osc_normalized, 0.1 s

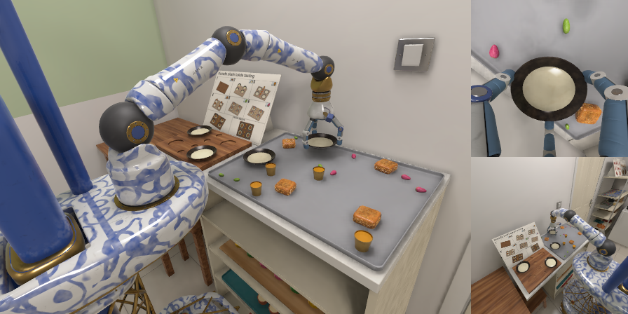R 667 -103 59, 1 0 -100, -34 94 -1, 113, tips 0 -67 147, 55 32 147, -55 31 147. Base. Camera -90 -569 460, 54 70 -46, 75 -65 -11

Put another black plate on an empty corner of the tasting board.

[-0.044, 0.093, 0.121, -0.001, -0.003, -0.036, -0.38, 0.000, 0.000, 0.000, 0.000, 0.000, 0.000, 0.000, 0.000, 0.000, 0.000, 0.000, 0.000]
